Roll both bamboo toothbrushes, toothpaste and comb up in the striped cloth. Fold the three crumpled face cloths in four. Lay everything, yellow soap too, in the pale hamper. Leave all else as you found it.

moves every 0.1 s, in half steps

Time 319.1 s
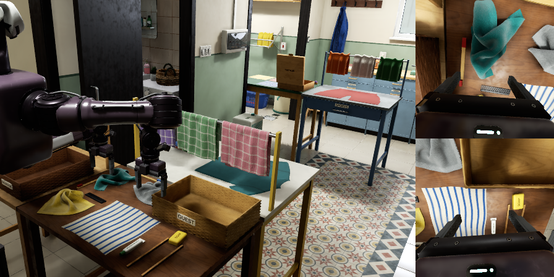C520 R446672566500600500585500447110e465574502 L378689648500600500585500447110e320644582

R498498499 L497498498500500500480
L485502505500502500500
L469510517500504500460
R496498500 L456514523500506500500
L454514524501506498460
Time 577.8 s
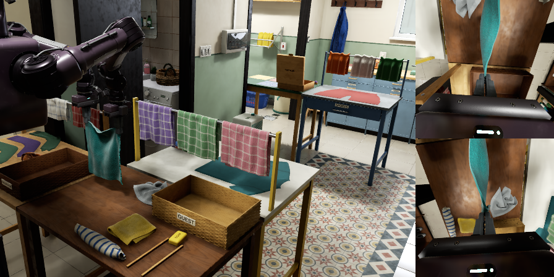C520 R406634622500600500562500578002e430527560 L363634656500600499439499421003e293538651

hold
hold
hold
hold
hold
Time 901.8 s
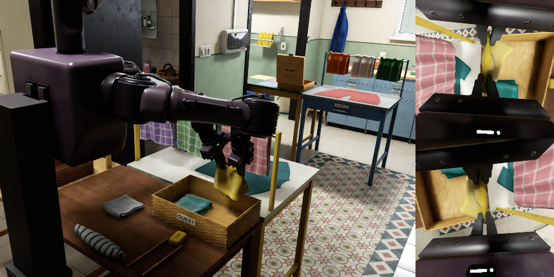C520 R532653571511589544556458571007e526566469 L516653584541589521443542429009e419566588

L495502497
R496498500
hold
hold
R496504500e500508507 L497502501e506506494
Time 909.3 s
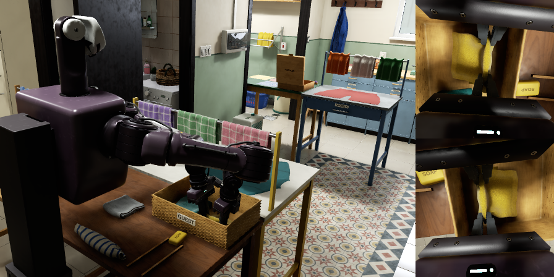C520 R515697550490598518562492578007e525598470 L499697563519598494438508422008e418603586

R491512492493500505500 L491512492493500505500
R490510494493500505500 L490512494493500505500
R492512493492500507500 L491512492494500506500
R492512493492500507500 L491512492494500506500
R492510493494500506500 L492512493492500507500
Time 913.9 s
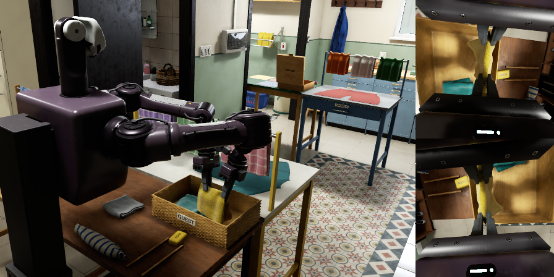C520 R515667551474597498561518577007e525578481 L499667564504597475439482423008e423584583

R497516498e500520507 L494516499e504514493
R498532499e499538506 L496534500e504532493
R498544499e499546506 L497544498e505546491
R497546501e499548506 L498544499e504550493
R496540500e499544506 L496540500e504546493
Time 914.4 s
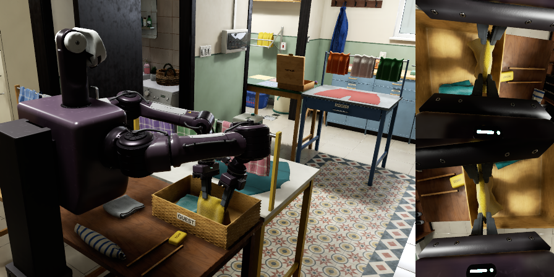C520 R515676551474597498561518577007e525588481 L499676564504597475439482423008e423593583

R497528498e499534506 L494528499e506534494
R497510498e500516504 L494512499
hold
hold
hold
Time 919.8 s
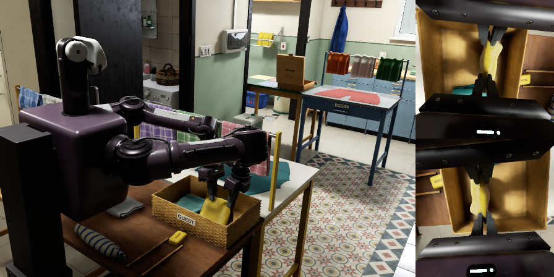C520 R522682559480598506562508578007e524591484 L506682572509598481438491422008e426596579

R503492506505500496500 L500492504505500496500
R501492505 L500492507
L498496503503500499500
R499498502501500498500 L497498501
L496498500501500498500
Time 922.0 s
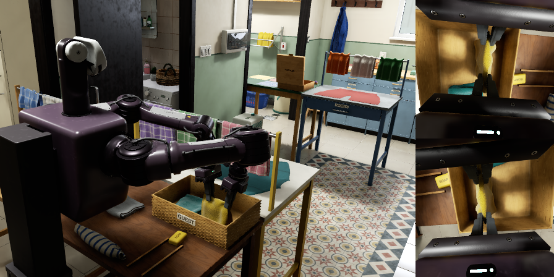C520 R519681555480598506562508578007e525590481 L503681568510598482438492422008e423596584

R484498484499498502500 L484498484498500503500e504496498
R484496484498500503500 L484498484e505496496
R486496485 L486496485497500501500e498500503
R486498485497500501500 L484498484497498501500
R484498484497500501500 L483498485497498501500
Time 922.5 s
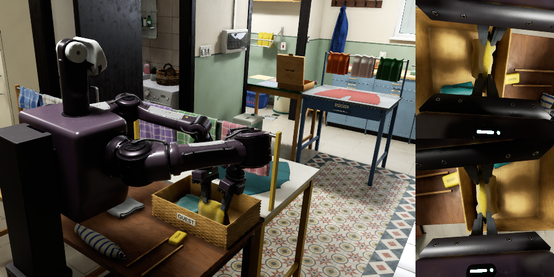C520 R515680551478598504562511578007e525590478 L499680564508598480439489422008e421595586

R485496486496500502500 L484498484497500501500
R484498484 L484498484496500502500
R484500484497500501500 L484498484
R486500485497500501500 L486498485499500502500
R489506491499500502500 L489504491
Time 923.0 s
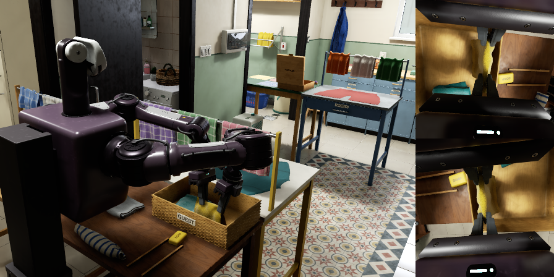C520 R512681547477597502561513578007e525590475 L496680560507597478439486422008e420595587

R495512497499500502500 L495512497499500502500
R498514499 L497516501
R499514502 L497516501
R501508505 L501508505
R506500510501500498500 L506500510501500498500
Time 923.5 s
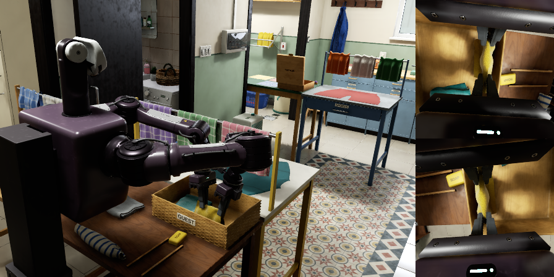C520 R513684548477597501561514578007e526592476 L497684560506597477439486422008e421598586

R508496514 L508496514
R510496515 L507498516501500498500
R510498515 L509498517501500498500
R508498514503500499500 L508498514501500498500
R507498511 L507498511
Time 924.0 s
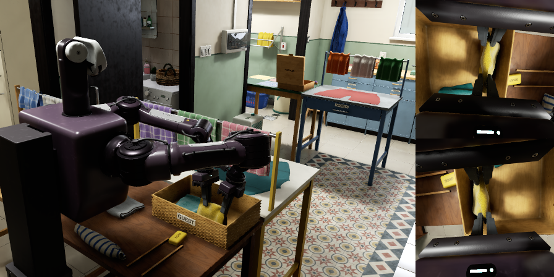C520 R516684552477597502561512578007e525592480 L500684564507597478438487422008e422597585

R507498511501500498500 L507498511503500499500
R507500511501500498500 L506498510504500498500
R507500511502500497500 L505500512
R506498513e498494515 L504500514501500498500
R506498513503500499500e497494517 L505500512501500498500
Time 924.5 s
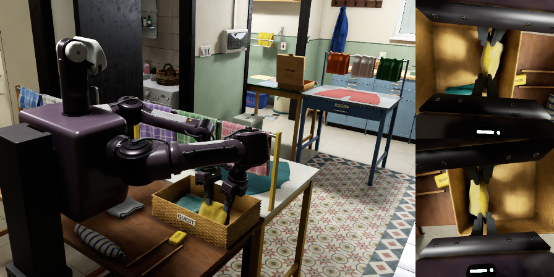C520 R518684555479598504562510578007e525592482 L503684568508598480438489422008e424597582

R507498511503500499500 L506500510
R506500510501500498500 L506500510504500498500
R507504511502500497500 L507502511
R508506514505500496500 L508504514505500496500
R508506514 L506506513
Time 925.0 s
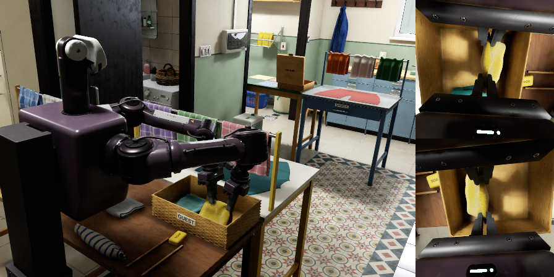C520 R521685559481598506562507578007e524592485 L506685571510598483438493422008e426597580

R508504514504500498500 L506506513505500496500
R506506513505500496500 L506506513
R507506511505500496500 L505506512504498498500
R505502507 L501502505502500497500
L497500501
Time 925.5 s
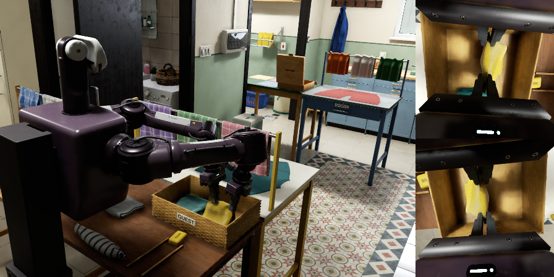C520 R524687562483598509562503579007e524593486 L508687575513598485438496422008e427599578

hold
hold
hold
L496498500
hold
R499502502501500498500 L496502502503500499500
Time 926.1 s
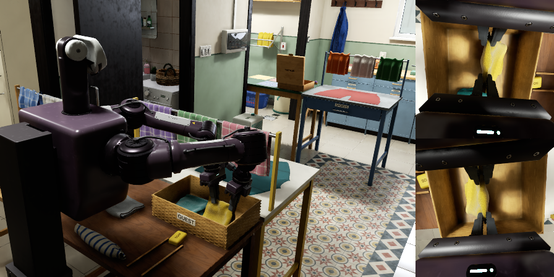C520 R524687562483598509562503578007e524593486 L509687575513598485438496422008e427599578

R501504505502500497500 L498506503504500498500
R501506505504500498500 L500506504
R501506505504500498500 L500506507504500498500
R503506506504500498500 L500506507505500496500
R503506506504500498500 L500506507
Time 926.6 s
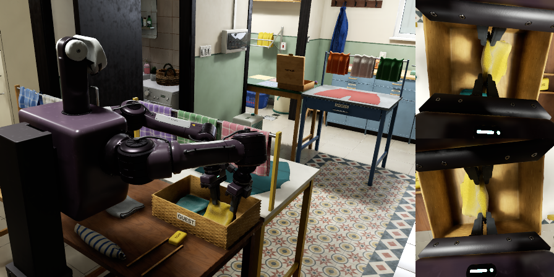C520 R526689564485598512562500579007e524594487 L510689577515598488438500422008e427600578

R501506505502500497500 L500506507502498497500
R501506505502500497500 L500506504504500498500
R503506506504502498500 L499506506504500498500
R503506506504502498500 L500506504504500498500
R501506505504500498500 L499508506504500498500
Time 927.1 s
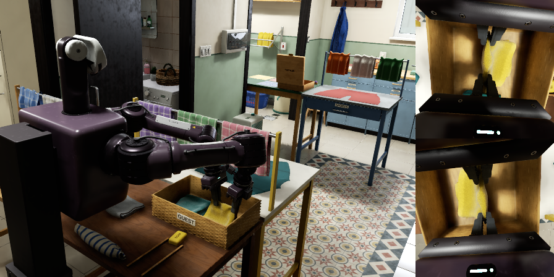C520 R527692566487598515562497578007e524595487 L511692579517598491438503422008e427601577

R501506505503500495500 L500508507505500496500
R503506506503500495500 L500506507
R500506507504500498500 L499506506502500497500
R501508505504500498500 L500506504504500498500
R502508504 L500506504504500498500
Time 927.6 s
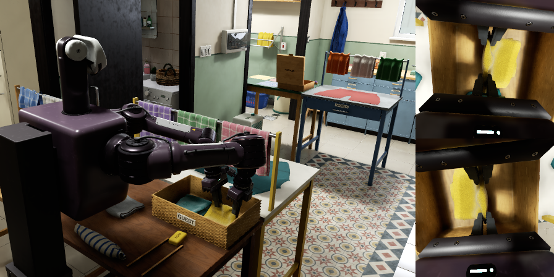C520 R528694568490598517562493578007e524597487 L512694581519598494438507422008e427603577

R502506504504500498500 L498508503504500498500
R500506504504500498500 L498508503502500497500
R500508504502500497500 L500508504502500497500
R501508505502500497500 L499506506504500498500
R501508505504500498500 L500506504505500496500
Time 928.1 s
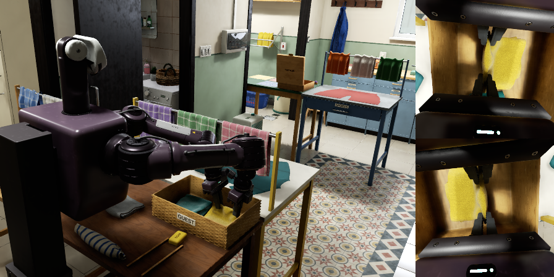C520 R529697569491598519562490578007e524598488 L514697582521598496438510422008e428604576

R501506505504500498500 L500506504
R501506505505500496500 L498508503504500498500
R501506505 L500508504504500498500
R501508503504500498500 L500508504502500497500
R500508504504500498500 L498506503502500497500
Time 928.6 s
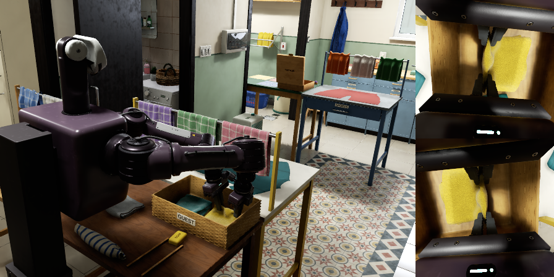C520 R530700571493597522562486578007e524600488 L515700584523597498439513422008e428606576

R501508505504500498500 L497506505505500496500
R501506505503500495500 L498508503505500496500
R501506503503500495500 L500508504504500498500
R501508503504500498500 L500506504504500498500
R502508504504500498500 L499508502505500496500
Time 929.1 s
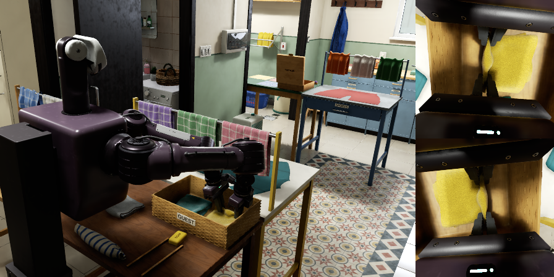C520 R532702572496597525561482577007e524601488 L516702585526597502439518423008e428608575

R502508504505500496500 L498508503
R500508504505500496500 L498508503504500498500
R500508504504500498500 L498506503505500496500
R502508504504500498500 L500506504505500496500
R502508504505500496500 L500508504504500498504
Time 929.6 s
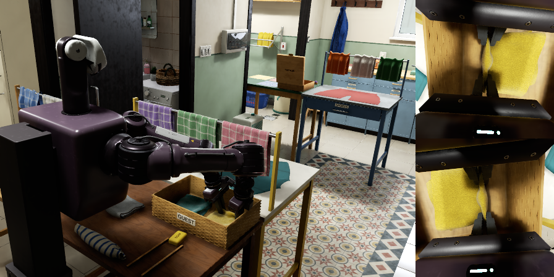C520 R533705574498596529561478576007e523603488 L517705586528596505439522424008e427610575

hold
hold
hold
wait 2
R500502500 L497500501501500498507
R501502503500500500504 L498498503501500498510
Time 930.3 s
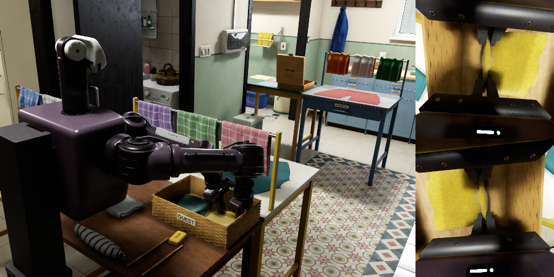C520 R533705574499596530561477576007e523603487 L517705587529596506439523424008e428610575

R501502503 L498498503501500498503
R501500503501500498509 L498498503502500497508
R501500503 L498498503
R499500502501500498505 L497496501501500498509
R501498503 L499494502
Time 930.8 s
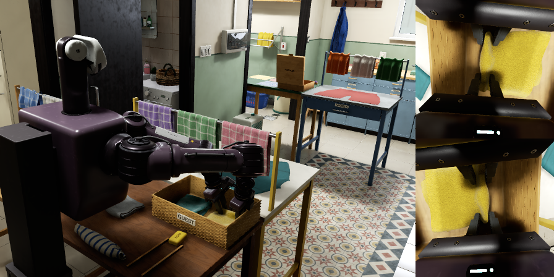C520 R534705575500595530560476576021e523603488 L518705588530595507440524424021e427610576

R499496502501500498505 L499496502504500498505
R501496503502500497500 L499496502
R501498503504500498505 L498496503502500497504
R501496503 L498496503
R501496503501500498500 L498494503503500499500
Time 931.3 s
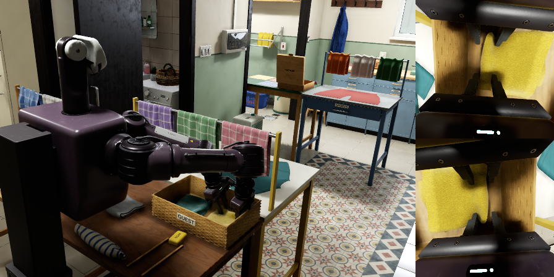C520 R535704576501595532560474576031e524603487 L519704589532594509440527424030e427610577

R502492504502500497500 L500490504504500498500
R501488503505500496500e502494501 L500488504505500496500
R500486504e500494500 L498488503
R500486504504500498500e499496502 L499486502504500498500e502492497
R501486503505500496500 L498486503505500496500
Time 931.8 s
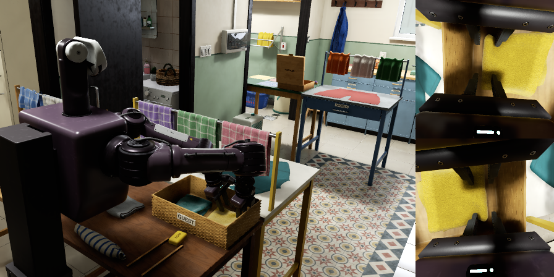C520 R536702577504594535559469575031e524602486 L520701590534593512441532426030e426608578

R502486501 L498486503
R499480502 L497482501501500498500
R496474502501500498500 L496474500501500498500
R496472500 L496472500
R497472498503500499500 L497472498501500498500
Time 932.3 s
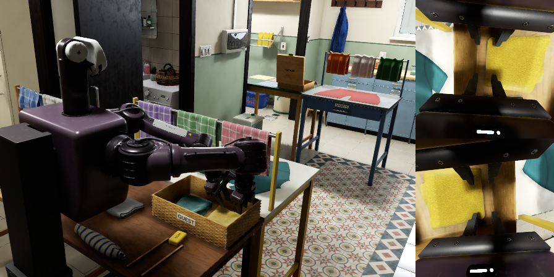C520 R536696578505593537559467574031e525599484 L520696590536592513442533426030e425604581

R498472499503500499500 L496472500
R497472498501500498500 L494470499503500499500
R492466493 L491466495
R489460491 L487460490
R487456490 L485458489
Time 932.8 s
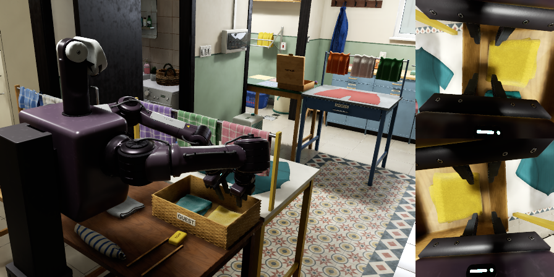C520 R535687576506592538559466574031e525596480 L519686589536592515442535426030e423598584

R486458487 L486456487
R486458487 L485458489
R487460490e500480493 L485460489e495474504
R491474495 L491476492
R495492497
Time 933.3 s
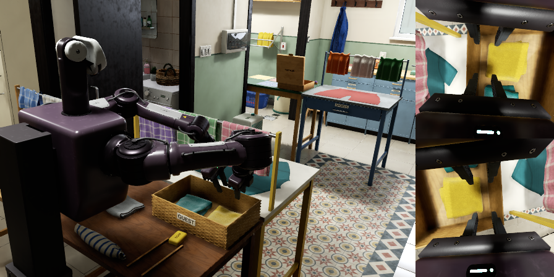C520 R532678574506592538559466574031e526591476 L516678586536592515442535426030e420591587

hold
hold
hold
hold
L496496500
hold
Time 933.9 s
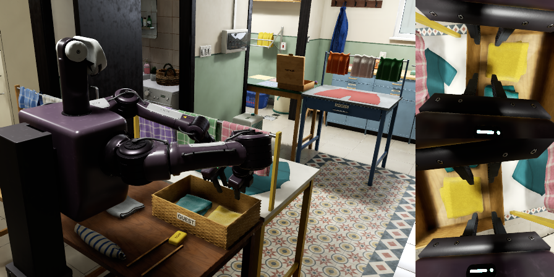C520 R532678574506593538559466574031e526591476 L516678586536592515442535426030e420591587

hold
hold
R498494499 L498494499
R497482498e499486506 L498482499e506490494
R496466500e499470506 L496466500e505472496
R496454500e499460506 L496454500e502460497
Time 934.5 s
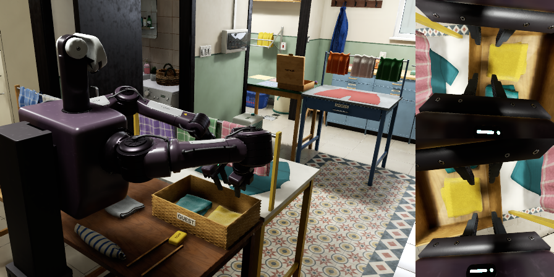C520 R532674574506593538559466574031e526588476 L517674587536592515442535426030e420587586

R497448498e500460504 L496450500e502460497
R498450499e499460506 L496452500e504462498
R499456502e500458507 L496456500e505462496
R497458501e499458509 L497458498e505460496
R496454500e499458506 L497456498e505460496
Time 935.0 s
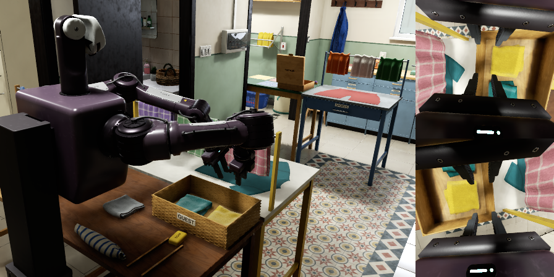C520 R533661574506593537559467574031e526576476 L516661587536592515442535426030e420575587

R497456498e499458506 L497456498e505462496
R497466498e499462509 L496466500e506466494
R497480501e499476509 L496480500e506480494
hold
R497500498
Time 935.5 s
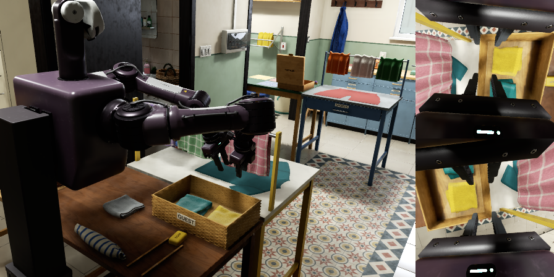C520 R532654574506592538559466574031e525567476 L516654586536592515442535426030e420567586

L497498501
hold
R497496498500500500505 L494496499500500500503
R484498491499508502500 L477496500497500501500
R465502480498520503508 L451498501496500502504
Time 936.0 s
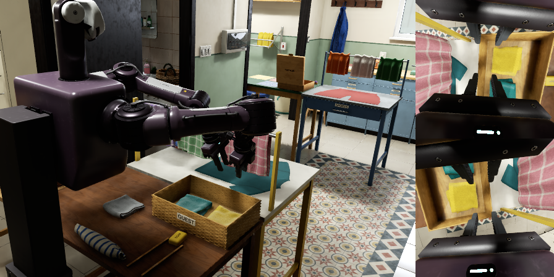C520 R532654573506593537561467572033e526567476 L515654586536592514441534426030e419567588

R451504474499526506500 L433498503495500504500
R449504473499528506503 L429498503494500503505
R451504469497528505500 L430500501494500503500
R453504470497528505503 L433500500494500506500
R453506470498528508500 L434500501494500506500e459492527
